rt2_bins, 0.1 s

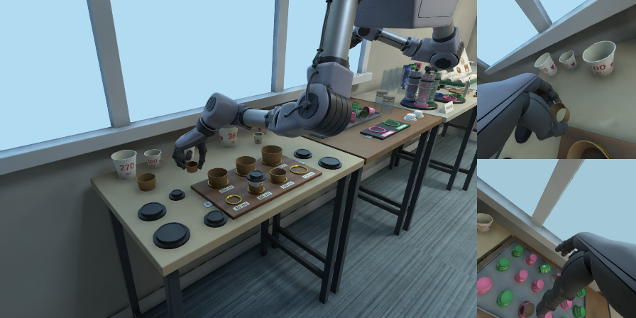R 404 -361 279, 0 0 -100, 100 0 0, 96, tips 15 -12 123, 26 105 124, 5 106 125, -16 106 122, -40 102 103. L 353 462 76, 0 0 -100, -78 -62 0, 34, tips 15 -21 125, 23 -70 125, 5 -70 125, -11 -40 64, -27 -38 57. Base. Camera -409 902 514, 69 -58 -44, -64 -77 0

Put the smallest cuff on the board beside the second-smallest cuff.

0 128 128 128 128 128 128 0 128 128 128 128 128 128 128 128 128 128 128 128 128 128 128 111 125 132 129 128 137 173 128 128 128 128 128 128 128 128 128 128 128 128 128 128 128 128 128 128
